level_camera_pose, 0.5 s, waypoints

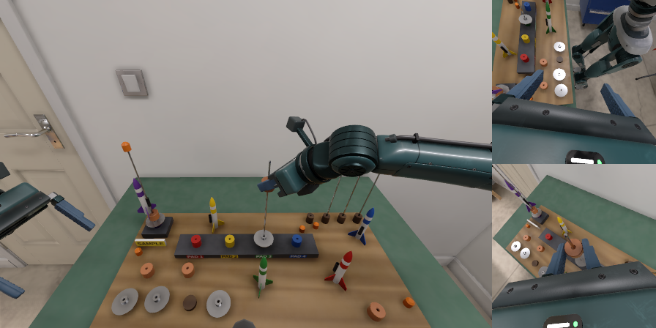R 54 302 356, -50 71 49, 70 0 71, 31. L -324 318 190, 69 70 -19, -26 -1 -97, 110. Base. Head 0 35. Camera 576, 0 57 82, 100 0 0
R513575339450571549570500571031 L419579297569570481474499403110 B500500500 E500500

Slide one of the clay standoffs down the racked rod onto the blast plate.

R513604338450571549570500571028
